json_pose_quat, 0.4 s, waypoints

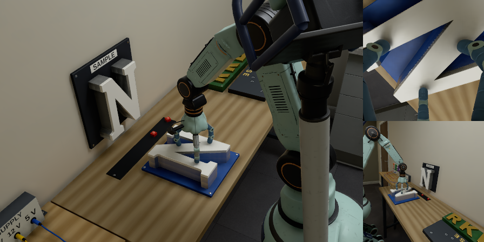R 338 -125 937, 0 0 -100, 45 -89 0, 108, tips 0 -62 147, 53 31 146, -54 31 146. Base. Camera -49 793 1798, 34 -72 -60, -92 -39 -5
{"arm": {"position": [0.338, -0.125, 0.937], "rotation": [0.002, -0.972, -0.233, -0.003], "gripper": 0.108, "thumb": [0.000, -0.062, 0.147], "index": [0.053, 0.031, 0.146], "middle": [-0.054, 0.031, 0.146]}, "base": [0.000, 0.000, 0.000]}

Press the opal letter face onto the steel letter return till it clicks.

{"arm": {"position": [0.336, -0.125, 0.919], "rotation": [0.004, -0.972, -0.233, -0.004], "gripper": 0.087, "thumb": [0.000, -0.053, 0.147], "index": [0.039, 0.022, 0.147], "middle": [-0.039, 0.022, 0.147]}, "base": [-0.001, 0.001, 0.000]}
